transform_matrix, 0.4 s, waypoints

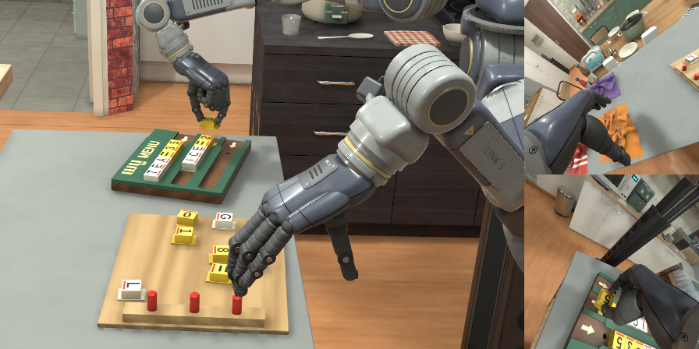R 434 -360 75, -2 2 -100, -92 38 3, 13, tips 16 27 124, 16 65 125, 7 45 63, -10 43 56, -22 42 51. L 428 548 249, 0 0 -100, -100 0 0, 96, tips 15 12 123, 21 -106 124, 4 -106 125, -13 -107 122, -28 -104 102. Base. Camera 596 1319 716, -15 -90 -41, -99 14 5
right matrix: -0.381 -0.924 -0.023 0.434 -0.924 0.381 0.022 -0.360 -0.011 0.030 -0.999 0.075; gripper: 0.013; thumb: 0.016 0.027 0.124; index: 0.016 0.065 0.125; middle: 0.007 0.045 0.063; ring: -0.010 0.043 0.056; little: -0.022 0.042 0.051
left matrix: 0.000 -1.000 -0.002 0.428 -1.000 0.000 0.000 0.548 0.000 0.002 -1.000 0.249; gripper: 0.096; thumb: 0.015 0.012 0.123; index: 0.021 -0.106 0.124; middle: 0.004 -0.106 0.125; ring: -0.013 -0.107 0.122; little: -0.028 -0.104 0.102
base: 0.000 0.000 0.000

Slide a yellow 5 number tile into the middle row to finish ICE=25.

right matrix: -0.324 -0.946 -0.024 0.429 -0.946 0.324 0.006 -0.372 0.002 0.024 -1.000 0.054; gripper: 0.000; thumb: 0.016 0.041 0.121; index: 0.018 0.051 0.121; ring: -0.011 0.043 0.056
left matrix: 0.001 -1.000 -0.002 0.428 -1.000 -0.001 0.001 0.549 -0.001 0.002 -1.000 0.249
